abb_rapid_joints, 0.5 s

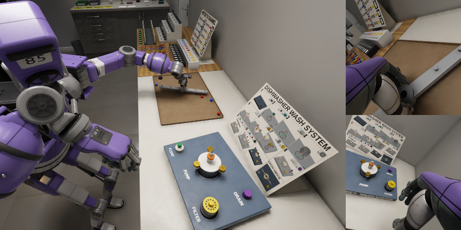R joints 152 69 -83 125 92 -94 56, 421 -238 332, 0 0 -100, 100 0 0, 39, tips 15 20 125, 24 74 126, 6 74 126, -10 40 66. L joints 114 66 -100 72 54 -75 93, 541 569 43, 0 1 -100, -20 -98 -1, 34, tips 15 -20 124, 24 -70 125, 6 -69 125, -10 -42 57. Torso joints 408. Base. Camera 583 -484 730, -8 74 -66, 99 10 -1
T_ROB_R: MoveAbsJ [152.0,69.5,-83.1,125.4,91.5,-94.0,55.7], vmax, fine, tool0;
T_ROB_R: g_MoveTo 39.3;
T_ROB_R: Set_thumb [15.2,19.6,124.7];
T_ROB_R: Set_index [24.1,74.2,125.8];
T_ROB_R: Set_middle [5.9,73.5,125.7];
T_ROB_R: Set_ring [-9.9,40.1,65.8];
T_ROB_L: MoveAbsJ [113.5,66.0,-99.5,71.6,54.1,-75.3,93.4], vmax, fine, tool0;
T_ROB_L: g_MoveTo 33.9;
T_ROB_L: Set_thumb [14.6,-20.3,124.4];
T_ROB_L: Set_index [24.2,-69.5,125.5];
T_ROB_L: Set_middle [6.1,-68.9,125.0];
T_ROB_L: Set_ring [-10.4,-41.9,57.1];
Set_torso [407.9];
Set_base [0.0,0.0,0.0];

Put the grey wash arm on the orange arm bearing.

T_ROB_R: MoveAbsJ [152.0,69.5,-83.2,125.4,91.5,-94.0,55.7], vmax, fine, tool0;
T_ROB_R: g_MoveTo 39.9;
T_ROB_R: Set_index [24.0,74.5,125.8];
T_ROB_R: Set_ring [-9.9,40.2,65.5];
T_ROB_L: MoveAbsJ [118.4,62.4,-99.1,85.8,53.4,-83.5,95.9], vmax, fine, tool0;
T_ROB_L: g_MoveTo 18.9;
T_ROB_L: Set_thumb [17.5,-42.4,119.4];
T_ROB_L: Set_index [22.5,-57.5,122.5];
T_ROB_L: Set_middle [5.7,-59.2,121.4];
T_ROB_L: Set_ring [-10.4,-42.7,55.5];
